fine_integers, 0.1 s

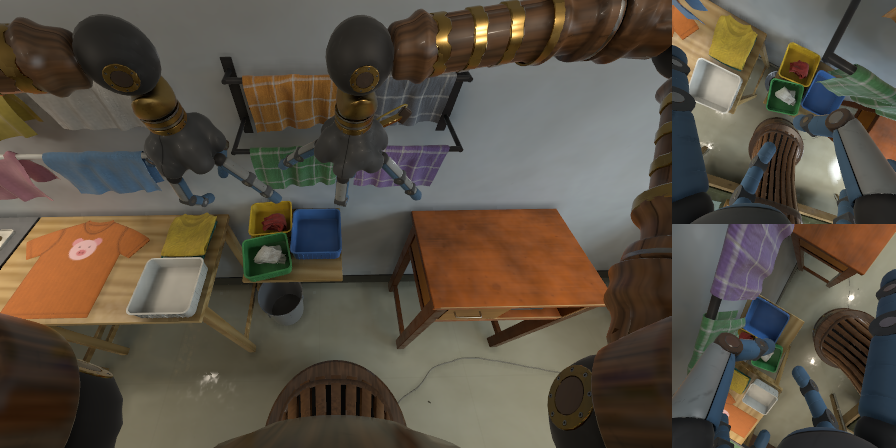R 514 -27 440, 20 1 -98, -95 26 -19, 43, tips 0 -31 179, 146 0 157, 0 31 179, -146 0 157. L 512 263 441, 21 2 -98, 93 -30 19, 43, tips 0 32 179, 146 0 157, 0 -31 179, -146 0 158. Base. Head 0 54. Camera 108 0 859, 58 0 -82, 0 -100 0
51385,-2657,43962,-18109,23531,-1769,4313,0,-3144,17896,14626,2,15734,-11,3129,17883,-14608,-1,15730,51246,26343,44130,24313,17897,2687,4346,0,3157,17877,14598,0,15733,0,-3149,17872,-14602,2,15750,0,0,0,-16,9512

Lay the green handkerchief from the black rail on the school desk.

52912,-1610,47417,-17471,23342,-2224,4319,0,-3155,17896,14617,2,15743,-11,3167,17898,-14616,-1,15721,52767,23685,47453,24029,17538,3360,4334,0,3177,17883,14617,0,15706,0,-3129,17932,-14642,2,15773,1,-7,-1,-20,9510
